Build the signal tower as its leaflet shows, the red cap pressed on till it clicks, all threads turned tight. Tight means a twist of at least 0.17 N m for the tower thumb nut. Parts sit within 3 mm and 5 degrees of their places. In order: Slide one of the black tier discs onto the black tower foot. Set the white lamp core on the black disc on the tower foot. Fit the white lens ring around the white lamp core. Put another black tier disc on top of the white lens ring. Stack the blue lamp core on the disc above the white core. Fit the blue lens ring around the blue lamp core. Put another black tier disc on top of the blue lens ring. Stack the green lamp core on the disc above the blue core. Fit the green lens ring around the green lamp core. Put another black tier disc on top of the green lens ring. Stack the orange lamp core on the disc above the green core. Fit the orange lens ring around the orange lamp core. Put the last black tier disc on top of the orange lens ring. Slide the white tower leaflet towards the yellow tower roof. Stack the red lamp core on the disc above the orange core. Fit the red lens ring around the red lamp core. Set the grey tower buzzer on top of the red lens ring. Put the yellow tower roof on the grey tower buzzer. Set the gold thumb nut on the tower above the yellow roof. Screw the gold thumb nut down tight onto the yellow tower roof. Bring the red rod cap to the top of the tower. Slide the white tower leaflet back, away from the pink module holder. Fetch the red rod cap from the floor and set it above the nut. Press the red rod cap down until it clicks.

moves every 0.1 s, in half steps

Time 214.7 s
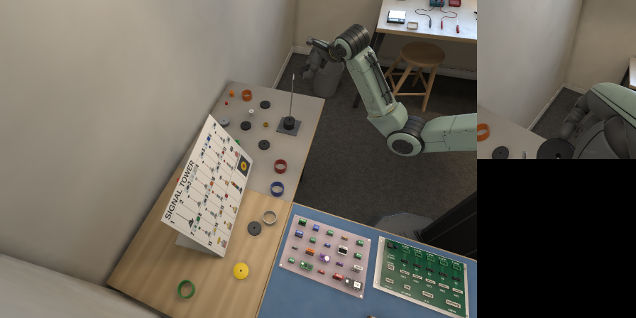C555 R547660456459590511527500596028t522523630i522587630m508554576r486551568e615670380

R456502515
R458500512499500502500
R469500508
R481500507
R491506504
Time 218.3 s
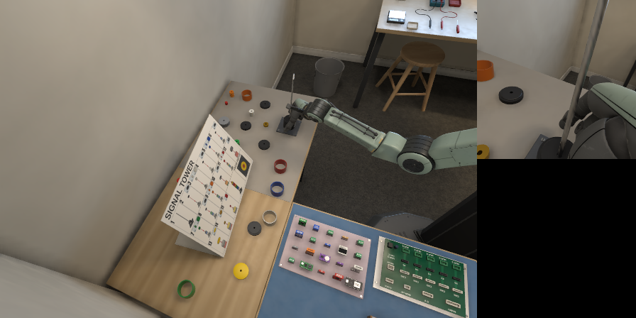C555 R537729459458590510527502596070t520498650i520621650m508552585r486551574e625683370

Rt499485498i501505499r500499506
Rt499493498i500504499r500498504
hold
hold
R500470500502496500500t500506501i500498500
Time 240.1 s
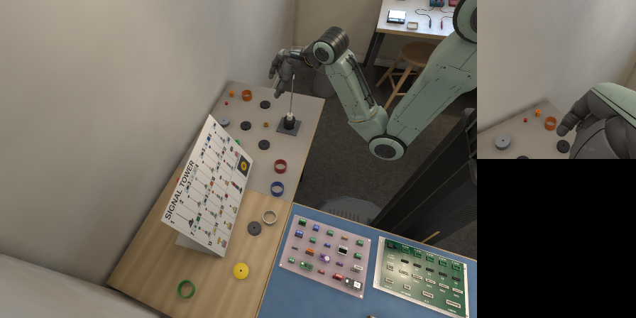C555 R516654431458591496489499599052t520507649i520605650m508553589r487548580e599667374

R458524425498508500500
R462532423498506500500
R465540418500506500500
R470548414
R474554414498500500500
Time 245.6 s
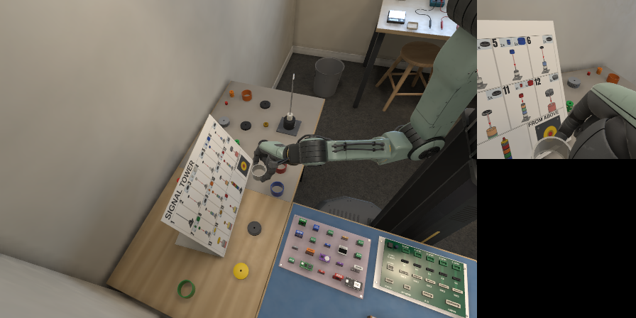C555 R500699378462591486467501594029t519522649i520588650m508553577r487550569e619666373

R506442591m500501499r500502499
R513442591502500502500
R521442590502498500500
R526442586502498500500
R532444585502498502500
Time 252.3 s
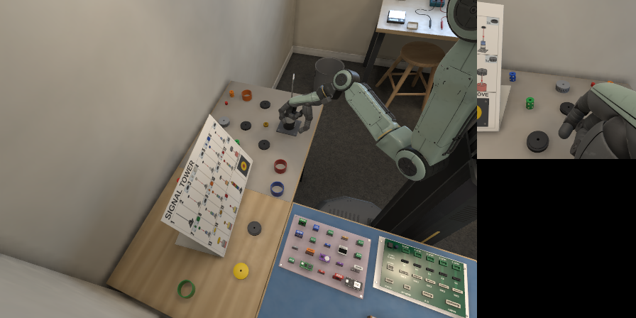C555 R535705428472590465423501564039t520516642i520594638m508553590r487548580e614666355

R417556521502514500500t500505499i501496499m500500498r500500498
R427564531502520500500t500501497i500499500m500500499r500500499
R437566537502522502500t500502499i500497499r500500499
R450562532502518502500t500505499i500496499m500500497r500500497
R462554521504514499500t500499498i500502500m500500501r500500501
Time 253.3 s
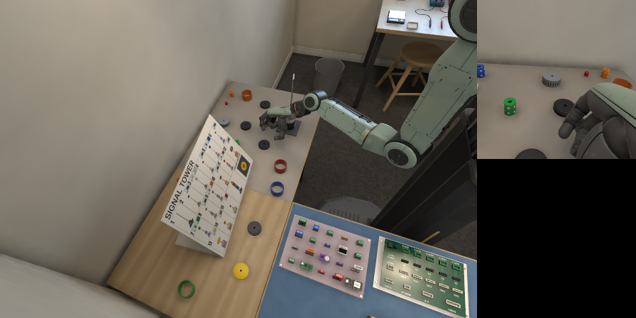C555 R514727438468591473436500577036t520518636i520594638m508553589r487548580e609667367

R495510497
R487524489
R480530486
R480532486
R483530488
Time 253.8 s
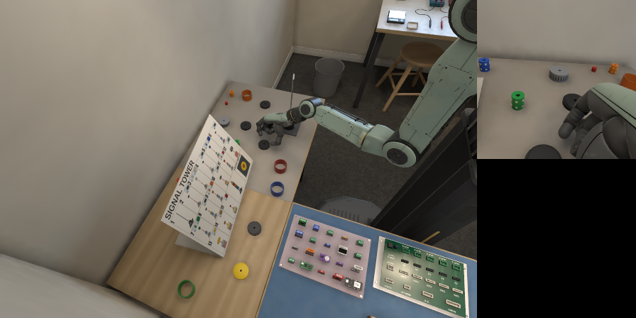C555 R509733435468591473436500577036t520518636i520594638m508553590r487548580e609667368

R487526489
R490518492
R492514494
R493508497
R498504498
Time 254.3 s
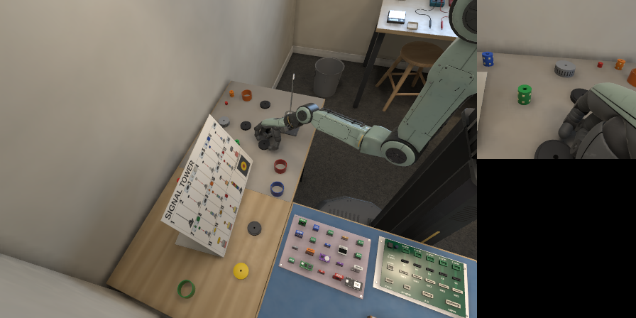C555 R507738433468591473436500577036t520518636i520594638m508553590r487548580e608667369

hold
hold
R500502498t502503494i501497494
R499504496t502505492i501496492
R497506497i501496493
R498506498t501504497i501496497
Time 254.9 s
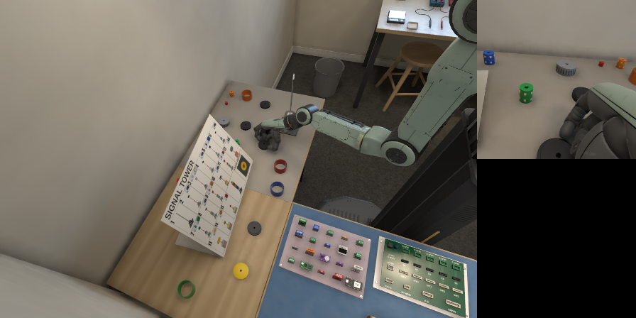C555 R507739433468591473436500577029t522523629i522590630m508553590r487548580e608667369

R498506498i501495500
R498506498t500503500
Rt499500502i500498500r500500499
Rt499504501i500495498m500500497r500500497
Rt500508500i501492497m500500496r500500496
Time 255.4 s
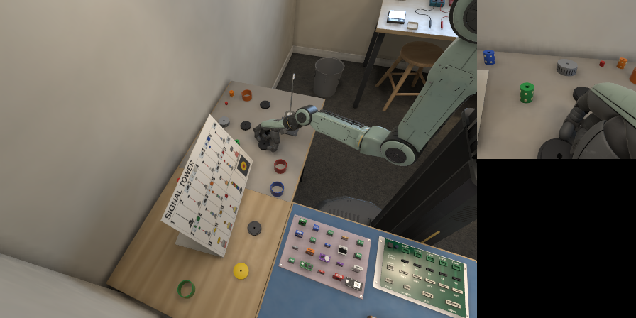C555 R506739432467591473436500577028t521523630i522587630m508553588r487548578e607667369

R502502500t500509498i501492497
R502494500t501510496i501491497m500500496r500500496
R502484500m500500496
R500464500m500500496r500500497
R502444502m500500496r500501497
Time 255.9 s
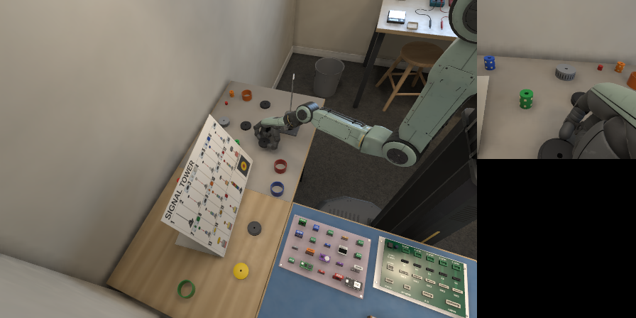C555 R507734432468591473436500577027t522524630i522588630m508553582r487548573e608667369

R509426504
R514412507498500500500m500500496r500501497
R516404509
R519400512m500501497r500501497
R520400514
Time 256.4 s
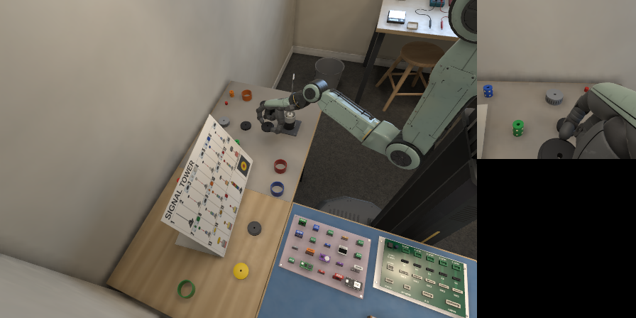C555 R510711434467591473437500577028t522524630i522588630m508553577r487550569e610667366

R518400516
R514400517m500501499r500502499
R513400520
R516402525
R521402530
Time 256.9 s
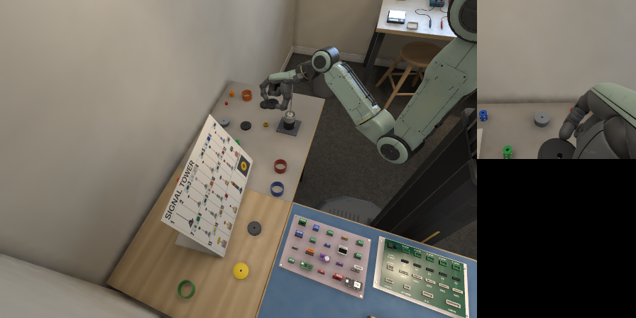C555 R516681440467590473437500577028t522524630i522588630m508554576r487552567e606667371

R531408536
R540416542
R551426546
R560436548
R564452547
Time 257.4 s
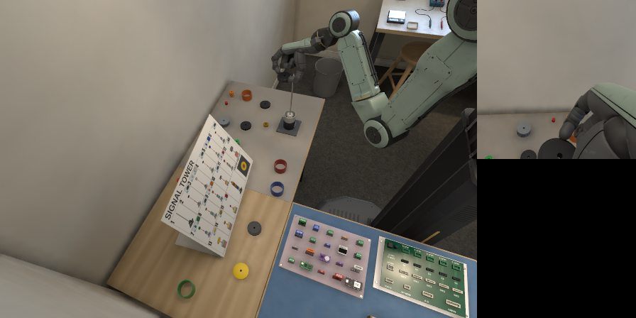C555 R529661452467590473437500577028t522524630i522588630m508554576r487552567e599666385

R559470542
R542494529
R524512517
R510512508
hold
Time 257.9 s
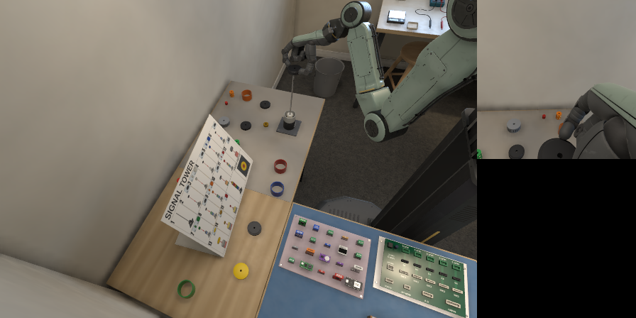C555 R537660457467590473436500577028t522524630i522588630m508554576r487552567e600665390

R500500500
hold
R500500500502500500500
R498508500504500499500
R498516500504500501500
R498516498504500501500
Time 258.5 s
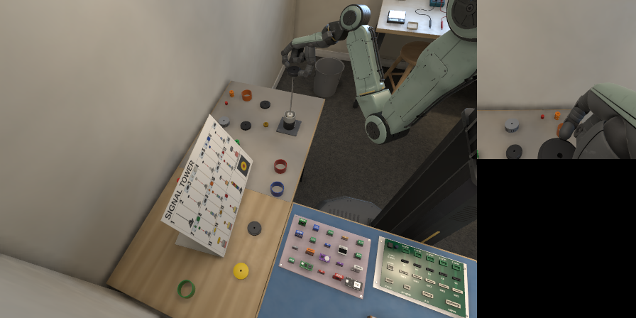C555 R537662458467591475436499577028t522524630i522588630m508554576r487552567e601665388

R500512500
R500510500
R500514500
R500528500
R500542500
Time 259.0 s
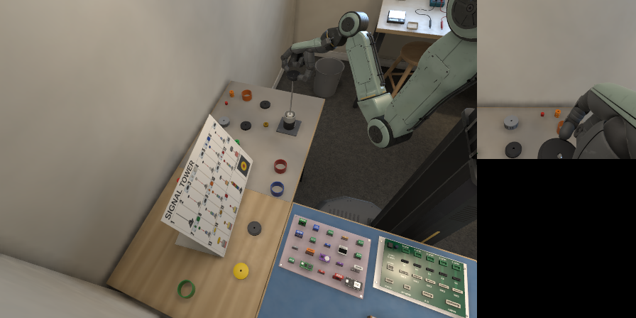C555 R537668458467591475436498577028t522524630i522588630m508554576r487552567e602666384

R500558500
R500572500
R500588500
R500596500
R500598500
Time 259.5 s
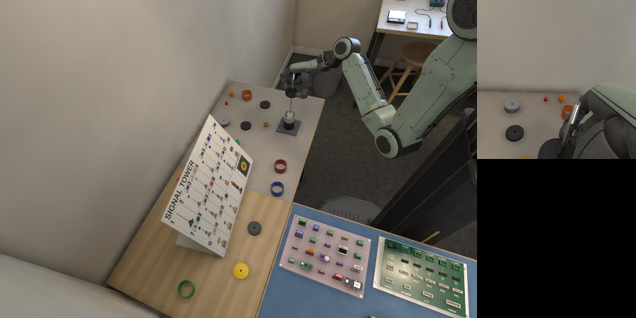C555 R537691458467591475436498577028t522524630i522588630m508554576r487552567e605667375

R500598500
R500596500
R500588500
R500572500
R500556500
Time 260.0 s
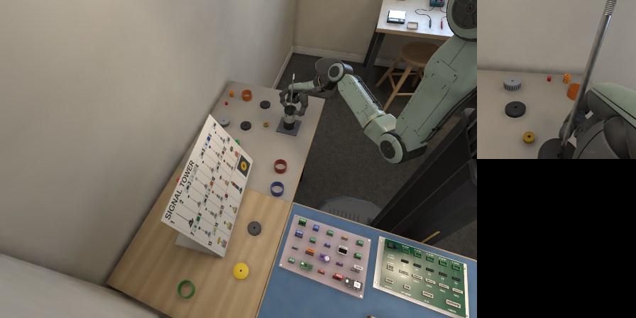C555 R537714458467591475436498577028t522524630i522588630m508554576r487552567e607667370

R500538500
R500524500
hold
hold
Ri501491498
R500502500t500507501i500495505m500499501
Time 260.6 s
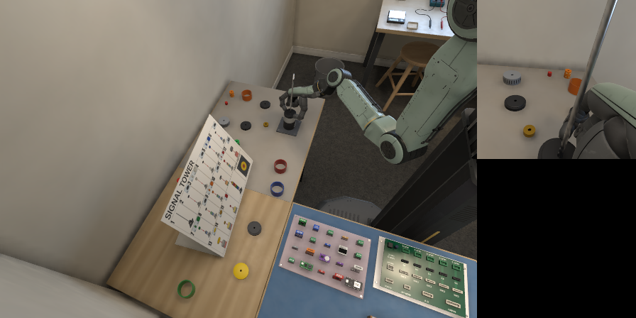C555 R537718458467591476436497577028t523524629i522588630m508554576r487552567e607667370

Rt501498512i498509516m500499504r500499502
Rt497481519i496532518m500500507r500498505
Rt497468516i497538511m500500507r500497509
Rt497469507i500525502m500500507r500499506
Rm500500506r500499507
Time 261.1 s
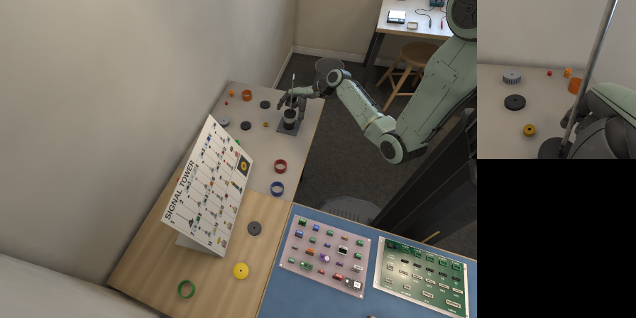C555 R537719458467591476436498577074t520495649i518623648m508554584r487549575e607667370

Ri501502500m500499506r500499505
Rt500496499
R500500500
Rt499500500i500499500
R505482505498500500500t500505501i500496501
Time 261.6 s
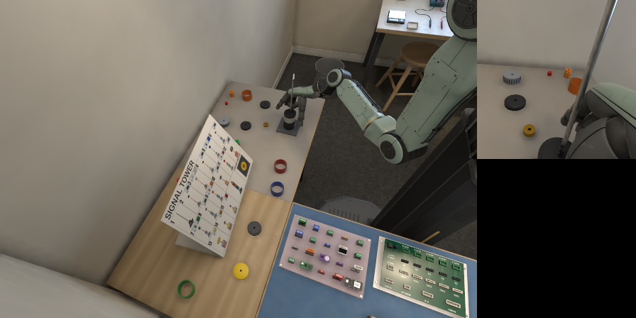C555 R537719458467591476436498577083t520487648i519625648m508553590r487548580e607667370

R513456511496500499500t500509501i500493502
R513428513496498499500t500510500i500491501
R506410509496496501500t500510500i500489501
R501398506497496503500t500510500i500489500
R500394502497496503500t500511500i500490500
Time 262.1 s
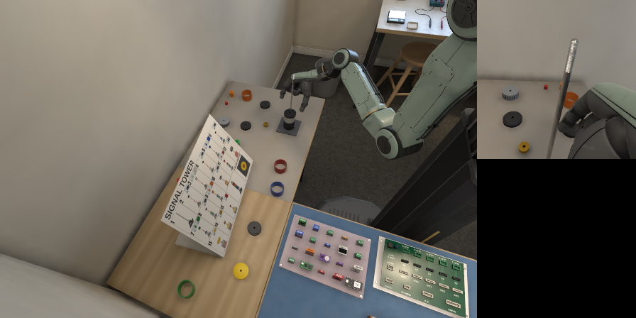C555 R539699460467590472435499576061t520502649i520611650m508553590r487548580e605667375

R500392500497496503500t500512500i500489500
R500392498495494503500t500512500i500489500
R495398497495492505500t500511500i500489500
R488406492493490506500t500503500i500494500
R473428490491488506500t500502500i500496500m500500499r500500499
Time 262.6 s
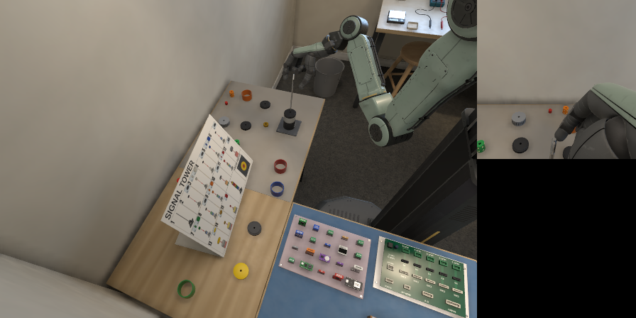C555 R538671459465588467431499573037t520517649i520595650m508553590r487548580e602666387

R458456487492488508500t500499500i500499500m500500499r500500499
R436488482492488508500t500503500i500496500m500499500r500500499
R417512478492486508500t500504500m500500501r500500501
R405530479493488506500t500501500i500498500r500500501
R401538482493490506500t500506499i501494499m500500498r500500499
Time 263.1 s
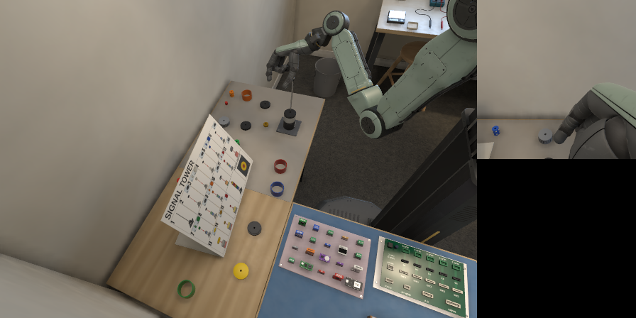C555 R520668453465583457423500564033t520520649i520591650m508552590r487548580e596664393

R402542483495492505500t500501500i500499500m500501500r500500499
R402542483497492505500t500502500i500497500m500500499
R402540483497492505500i499502500m500500501r500500501
R400540484495492505500
R400538484497494505500
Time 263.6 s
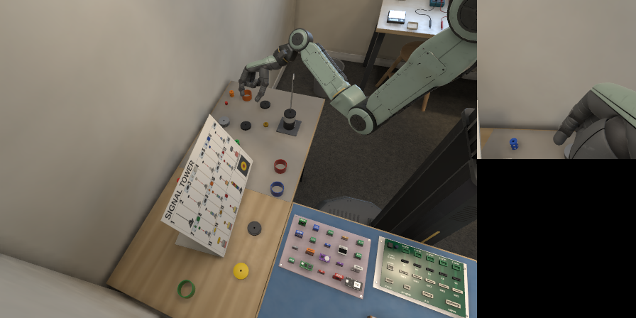C555 R493679448466579449417501556030t520522649i520590650m508552589r487548580e587661397

R402538483497494505500
R402542483497492505500
R402546483497492505500
R407546486497494505500
R413544489497494505500
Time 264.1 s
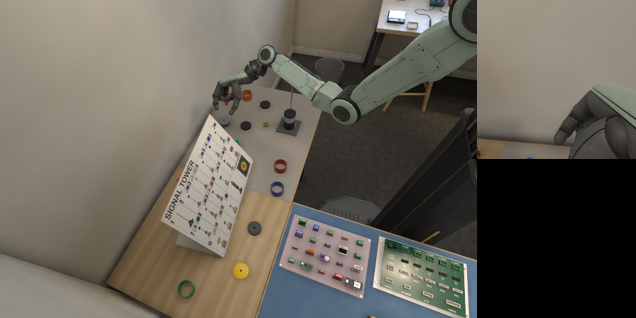C555 R466690444468576443413501549030t520522649i519590650m508552589r487548580e573655404

R420540492498494502500
R429536494498496502500
R435532494498498502500
R443534493500498502500
R450536487500498502500
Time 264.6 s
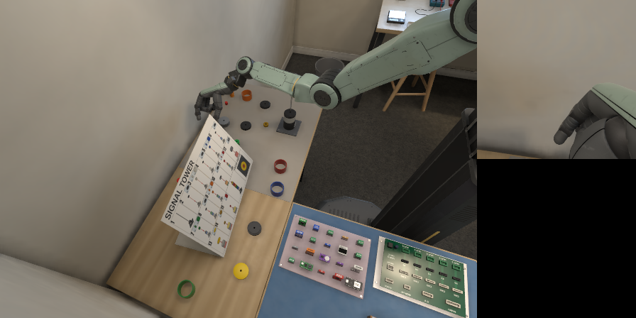C555 R447700441470573439410500544030t520522649i519590650m508552589r487548580e557644412

R464528488500498502500
R484514493
hold
hold
hold
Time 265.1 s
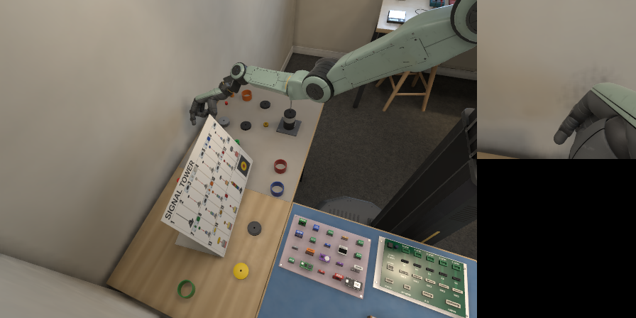C555 R442704439470573439410500543030t520522649i519590650m508552589r487548580e552640413

R500504500
R498516500e500516500
R498532500e500534500
R500546500e500542500
R500552500e497538503
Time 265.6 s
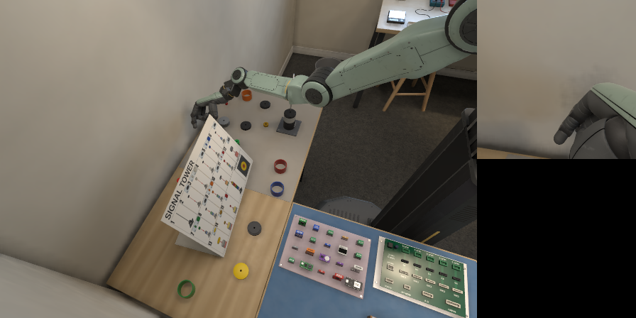C555 R442710439470573439410500543030t520522649i519590650m508552589r487548580e552645414

R500548500e497538503
R500542500e500540500
R500538502e502542500
R502542500e500542500
R500538500e502542500
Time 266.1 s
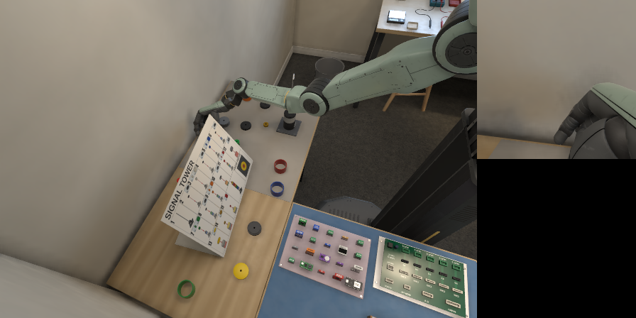C555 R442723439470573439410500543030t520522649i519590650m508552589r487548580e552656414

R500526500e505546497
R500510500e505528497
hold
hold
hold
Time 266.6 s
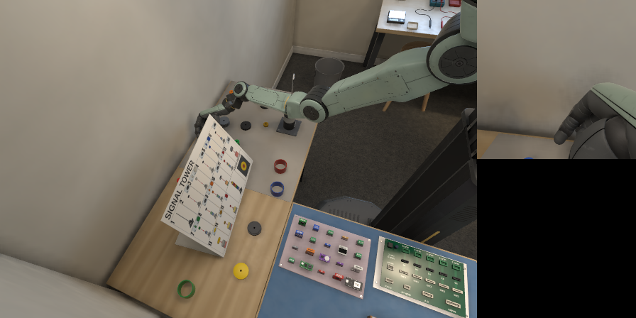C555 R442726439470573439410500543030t520522649i519590650m508552589r487548580e552662413

hold
R495512487t500502500i500499500
R492524473t500505500i500496500
R489526470
R489524472t500504500i500496500
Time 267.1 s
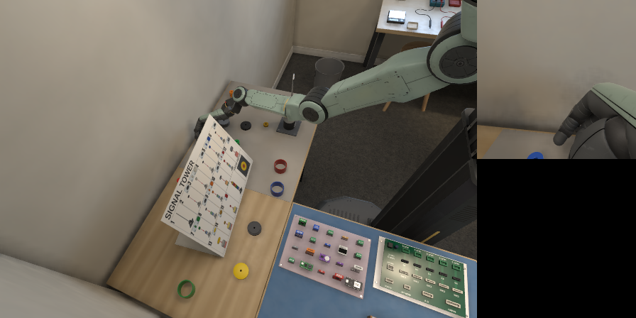C555 R441730435470573439410500543025t520525649i520588650m508552589r487548580e551662412

R490520476t499504500i500496500
R492518481i500496500
R493512485t500504500i501496500
R495508489t500502500i500498500
R497506495t501506499i501494499m500500498r500500498
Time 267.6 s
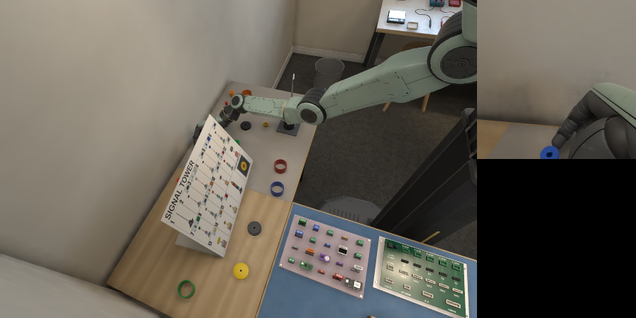C555 R439734430470573439410500543019t519530649i520583650m508552589r487548580e549662410

Rt500501500i500499500m500501500r499500500
R500500500t500503500i500497500m500501500r500500499
Rt500498501i500502501m500500501r500500501
Rt500500501i499500500
Rt500503500i500497500
Rt500506500i500495500
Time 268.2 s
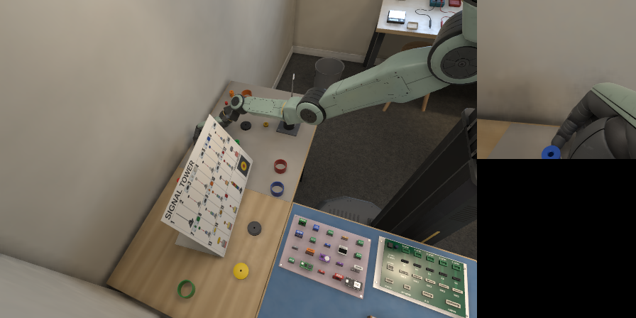C555 R438734430470573439410500543015t520532649i520581650m508552589r486548580e549661410

Rt500506499
Rt500505500i501495500
R500500498t500501500i500499500
Rt500504499i500495499m500500499r500500499
Rt501509497i501491497m500500496r500500496
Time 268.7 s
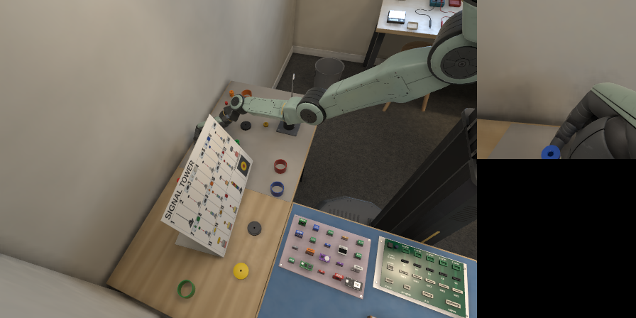C555 R438734430470573439410500543009t520537649i521577650m508552589r486548580e549661410

Rt501511497i502488497
Rt501511497i502489497m500500496r500500496
Rt501512497m500500496r500500497
Rm500500496r500500497
Rm500500496r500501497
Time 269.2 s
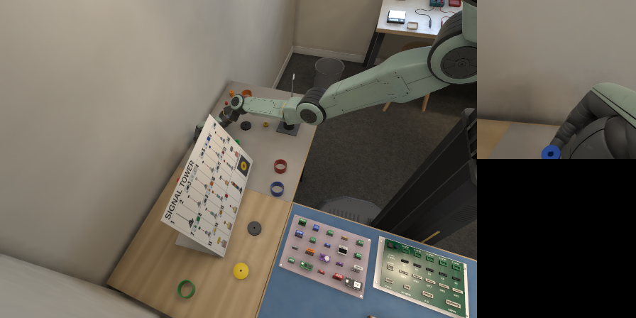C555 R438734430470573439410500543007t520538649i521576650m508553583r487548574e549662410

R500492500i501489497m500500496r500501497
R502480502
R506466501500502500500m500500497r500501497
R511452502500504500500
R521450503500508500500m500501497r500501497
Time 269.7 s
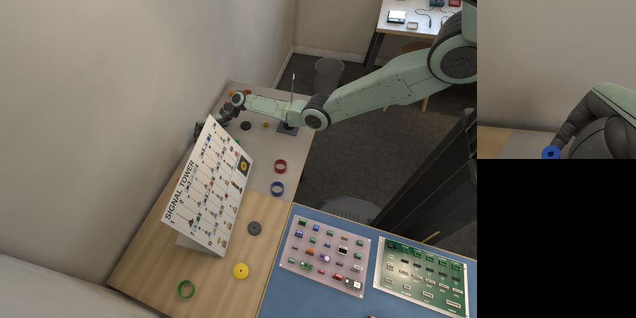C555 R439727430469573439411500545007t520538649i521576650m508553578r486550569e554667407

R530454507500512500500
R536458506498514500500
R541458507498516500500
R549458509500518498500
R556456512500520500500
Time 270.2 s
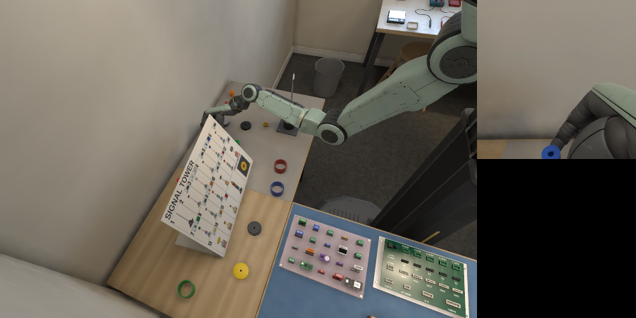C555 R448716432462574444417500556008t520538649i521576650m508554576r486551568e568677399

R567454513500524500500
R576452518500526500500
R581448521498526500500
R585444522498524498500
R583442522500522498500
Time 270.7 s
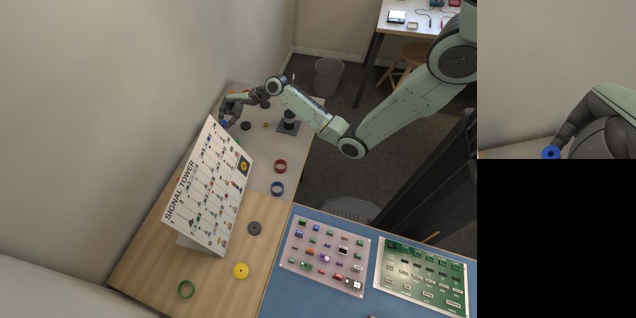C555 R470701438449574456435500576008t520538649i521576650m508554576r486551568e585685389

R582440524500520498500
R582438524500518498500
R580438525500514498500
R578438525500512500500
R578438525500510500500
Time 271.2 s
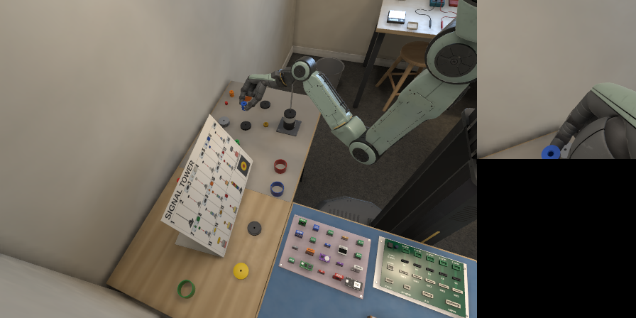C555 R492683445442574466449499586008t520538649i521576650m508554576r486551568e594687385

R580436525500508498500
R580436525500506498500
R580438525500504500500
R580440525498504500500
R582440524
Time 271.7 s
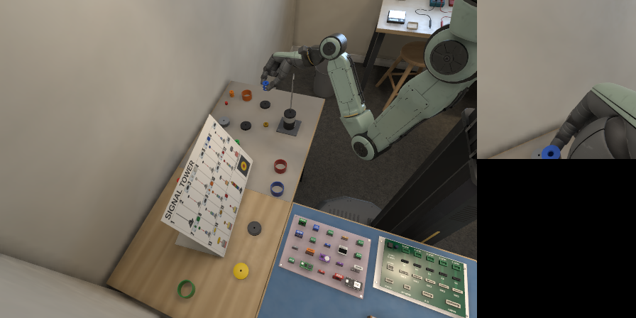C555 R514666452439574470456499590008t520538649i521576650m508554576r486551568e596687389

R583442524500502498500
R583448524500502500500
R579458521498502500500
R566474518498502500500
R546498512
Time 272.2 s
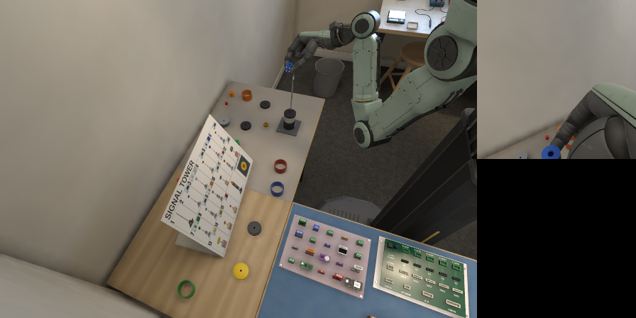C555 R536654457437573472459500591008t520538649i521576650m508554576r486551568e599685399

R524510507
R509508502500500498500
hold
hold
hold
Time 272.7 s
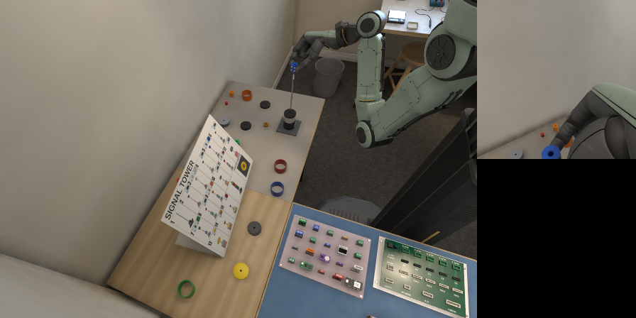C555 R539655458438573472459500591008t520538649i521576650m508554576r486551568e601685398

R500508502
R500518502
R500518502
R500512500
R500512500500500498500
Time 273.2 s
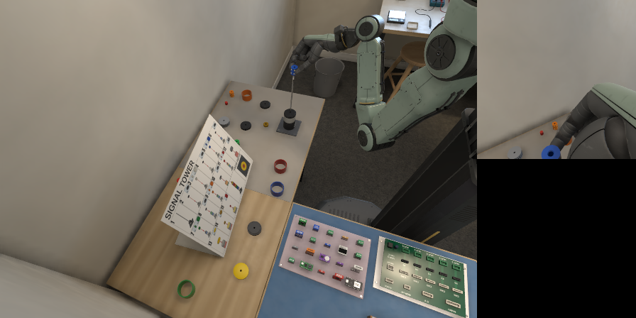C555 R539659459438573472459500591008t520538649i521576650m508554576r486551568e601686395

R500516500
R500526500
R500538500
R500554500
R500570500
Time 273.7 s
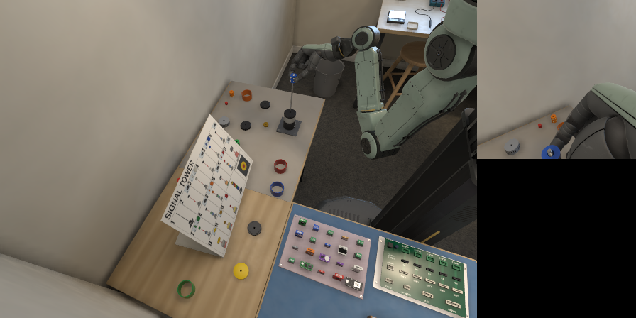C555 R539670459439574471459501591008t520538649i521576650m508554576r486551568e603688388

R500582500
R500592500
R500596498
R502596498
R502590500
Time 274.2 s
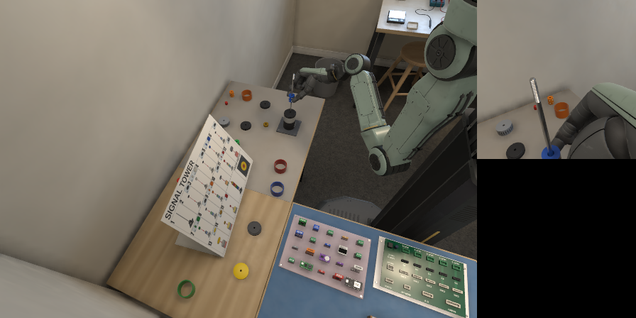C555 R539695458439574471458501591008t520538649i521576650m508554576r486551568e606689373

R500582500
R500568500
R500552500
R500536500
R500522498
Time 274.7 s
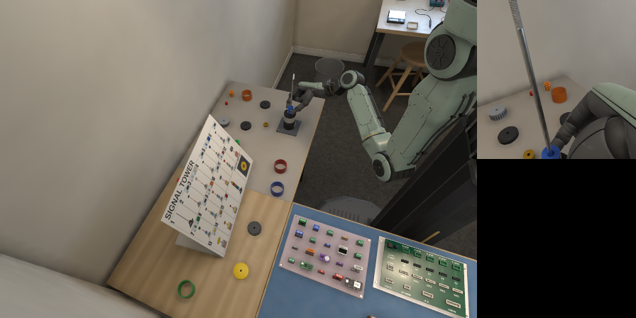C555 R539710459439574471459501591008t520538649i521576650m508554576r486551568e607689367

R500510500
hold
R500502500500500500500
hold
hold
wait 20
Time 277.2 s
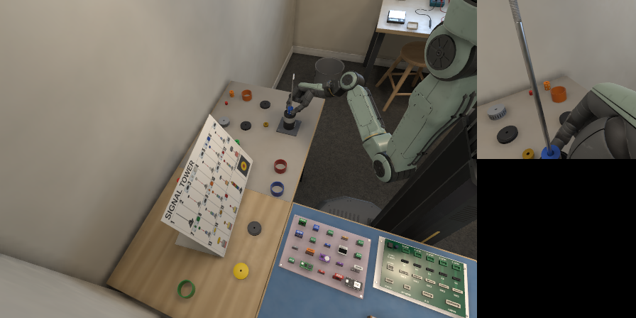C555 R539711459438574472459500591008t520538649i521576650m508554576r486551568e607689366

hold
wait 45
R500500498500502500500t500510497i501490497r500501500
R502500498500504500500t500505499i501496499
R502500498500506500500t500499500i500501500r500499500
R500500500500506500500r500499500
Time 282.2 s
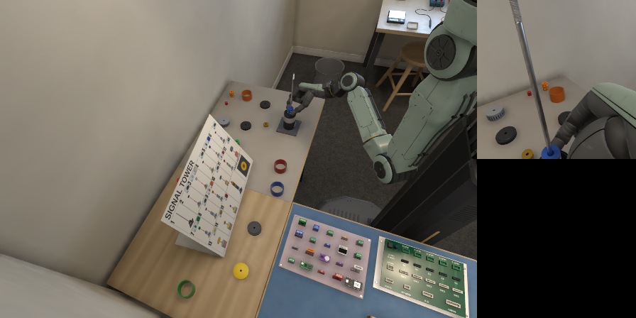C555 R539711458438573474461500592009t520537649i521577650m508554576r486551568e608689365

R500500500500506500500t500499500
R502496500500504500500t500499500i500501500
R519482504500504500500t500498500i499502500
R538466506502502498500t500493500i499506500m500499502r500500502
R544456488503500495500t500491500i499509500m500499507r500499506
